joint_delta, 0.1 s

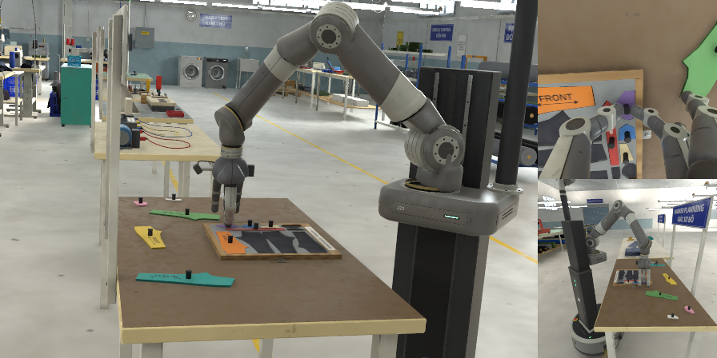R joints 45 41 -39 106 18 50 28, 172 -529 39, -6 -4 -100, -78 -62 7, 9, tips 0 -18 175, 30 95 176, 0 15 177, -30 95 176. Torso joints 747. Base. Camera 1814 553 524, -85 -49 -19, -51 86 6

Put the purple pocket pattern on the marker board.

R500500500500500500500491i500499500m500500500r500500500 B500500500
